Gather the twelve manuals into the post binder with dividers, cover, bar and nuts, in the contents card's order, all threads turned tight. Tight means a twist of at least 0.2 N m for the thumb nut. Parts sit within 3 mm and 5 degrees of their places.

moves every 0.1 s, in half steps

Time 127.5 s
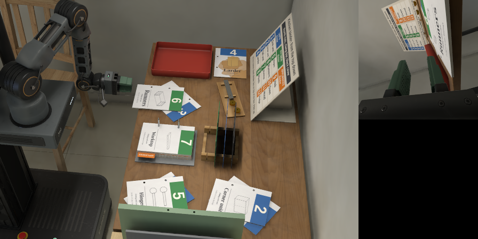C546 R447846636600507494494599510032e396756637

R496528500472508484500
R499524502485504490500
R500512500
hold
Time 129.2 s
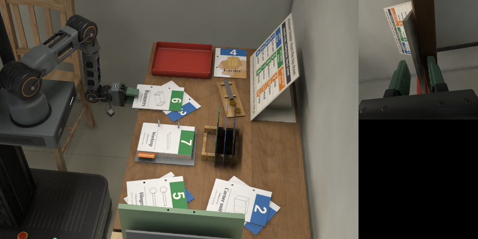C546 R454860635599500490500600500032e403775638

hold
R500498500500500500468
hold
hold
hold
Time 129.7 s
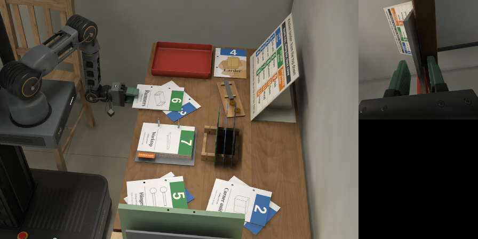C546 R454860635599500490500600500032e403775638

hold
hold
hold
hold
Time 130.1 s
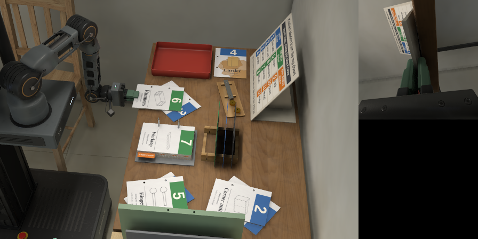C546 R454860635599500490500600500005e403775638

hold
hold
R502498501
R503488499
R504474500
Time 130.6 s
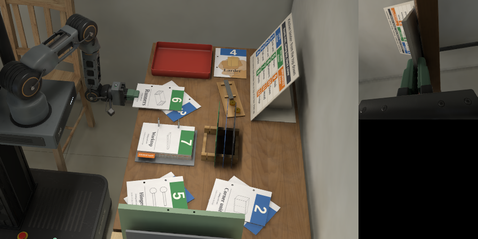C546 R454858635599501490499600500004e403774638

R507452497
R512430493
R515414481
R517416463
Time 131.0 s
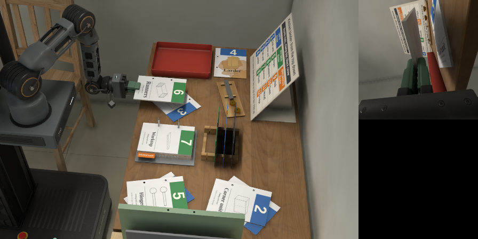C546 R457843632600501490499600500004e403760634

R519434434
R518458409
R516478398
R514492397
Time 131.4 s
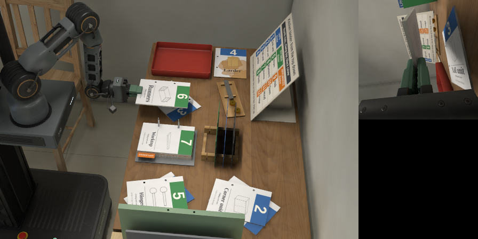C546 R460835613600501490499600500004e410750621

R513498394
R513498394
R513498394
R513498394
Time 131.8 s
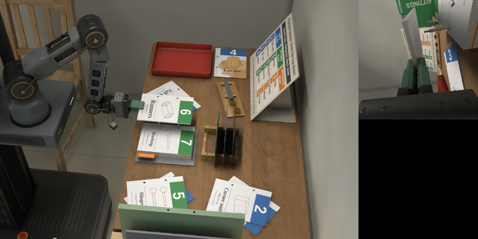C546 R463835590600501490499600500004e421750601

R509500401
R507502412
R503508428
R500512445
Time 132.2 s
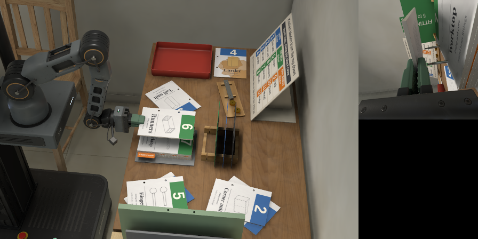C546 R465836573600501490499600500004e426752580

R499510464
R498508477
R498504489501500498500
hold
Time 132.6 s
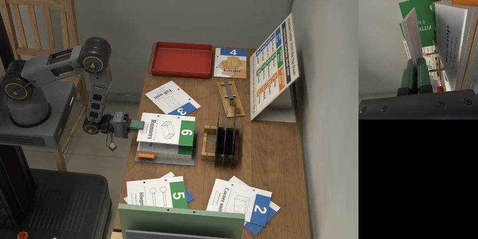C546 R464838568600500490500600500004e427754573

hold
R502506501499500497500
R500514500498498496500
R500520500
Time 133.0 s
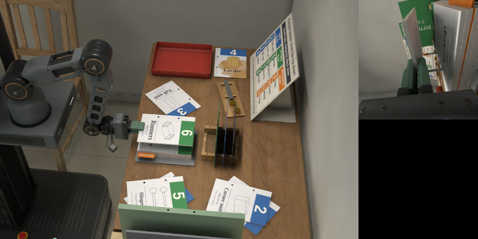C546 R464840569600499491501600499004e428756573

R501520498
R500520500
R500516500
hold
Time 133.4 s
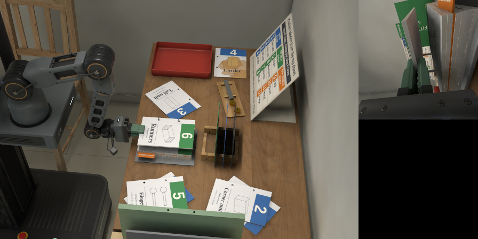C546 R464844568600499491501600499004e430761572

R500502500500500500500
hold
hold
R500506500501500503500
R500514500501500506500
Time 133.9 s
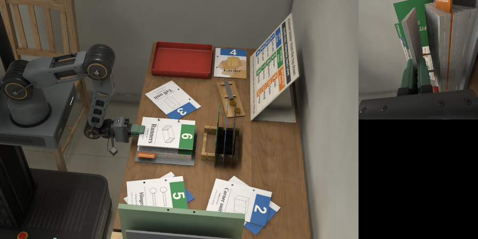C546 R464844568600500491500600500004e430761572

R500518500501500506500
R500516500500500507512
R500508500
R500496500
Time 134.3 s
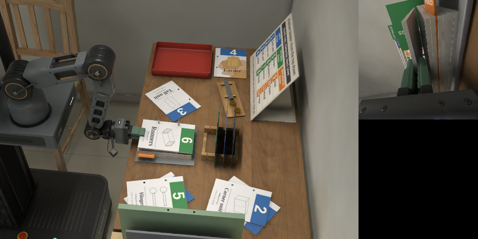C546 R464848569599505491495600500004e430762572

hold
hold
R493500500
R486498500
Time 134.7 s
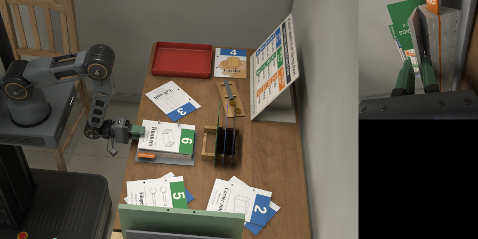C546 R464847569599505491495600500016e430761572

R475498503
R469500504
R472500503
R481498500500500500503
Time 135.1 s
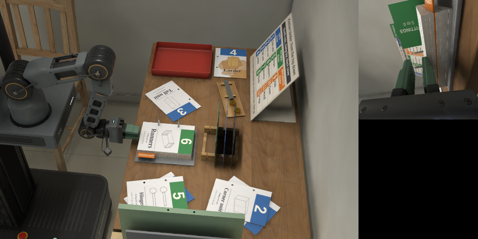C546 R458847569599505491495600500016e430762573

R492492495
R498482489500502500512
R499464476500506500500
R503452459502514504521
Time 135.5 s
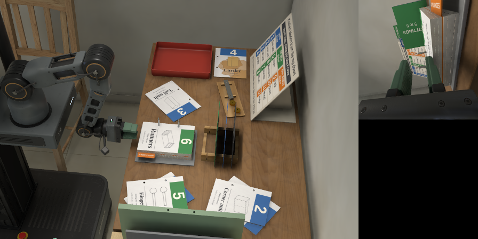C546 R457843567599505489495600500028e429758570

R517452433512526518500
R529462411523538534522
R537480398534544539500
R544494395542548539521
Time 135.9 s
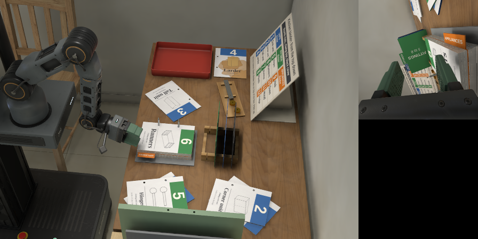C546 R463835549591527468478596519059e416736566

R549500398548548533500
R549500403553546529519
R547500409558544525500
R549502413561542523512
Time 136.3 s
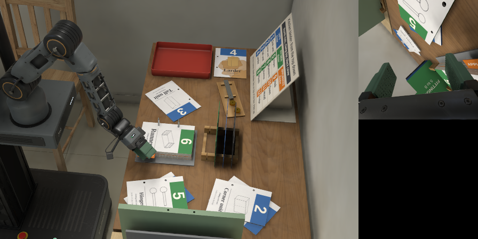C546 R473835528568560458472574561087e406728560

R552510427562536519500
R558518435566530516500
R566528450567524515500
R571534460565518513500
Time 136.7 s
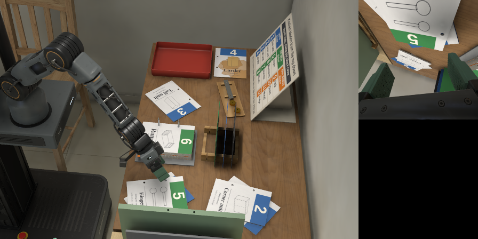C546 R486839513550584478483534592094e409735550

R568532475557510508500
R556528479544504505500
R540520486528502501500
R525514490
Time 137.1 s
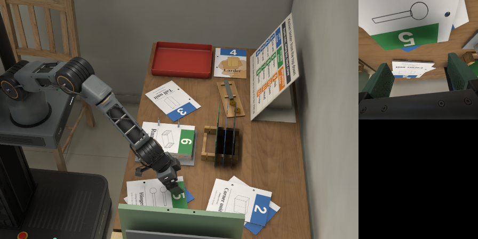C546 R498844508546589505487501599094e416750541

R512508496501500498500
R503504499
hold
hold
